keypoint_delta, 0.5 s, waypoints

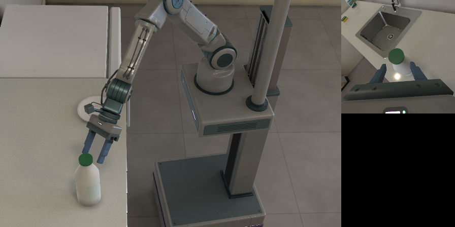R -172 1338 1088, -34 73 -60, -70 23 68, 66. Camera 1545, 4 72 69, 100 -6 0

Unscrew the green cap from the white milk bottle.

R489471435458554573498514599
